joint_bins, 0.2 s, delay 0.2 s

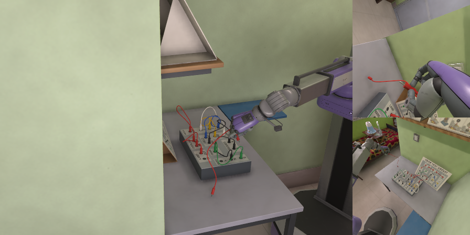R joints -9 96 238 -41 -72 17, 842 -3 1105, -13 -51 -85, 97 -24 -1, 0, tips 16 38 104, 20 56 103, 7 32 70, -8 29 64, -17 31 56. Torso joints 714. Base. Camera 1866 964 1928, -53 -71 -47, -80 60 0

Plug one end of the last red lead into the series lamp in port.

138 120 121 115 140 121 1 128 128 128 128 128 128 128 128 128 128 128 128 128 128 128 128 128 128 128
